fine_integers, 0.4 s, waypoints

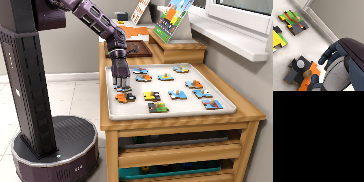R 30 -632 782, 0 0 -100, -49 -87 1, 12, tips 14 22 91, 14 57 92, 5 36 62, -8 34 56, -18 33 50. Base. Camera -492 -1240 1161, 63 65 -43, 73 -69 2
2997,-63203,78151,30353,-7904,-27,1216,1425,2186,9052,1424,5679,9168,501,3646,6197,-816,3422,5589,-1803,3305,5024,0,0,0

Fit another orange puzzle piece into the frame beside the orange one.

3186,-63129,78191,30354,-7894,-31,1265,1428,2179,9051,1436,5718,9187,474,3662,6189,-821,3406,5555,-1789,3306,5033,11,17,0
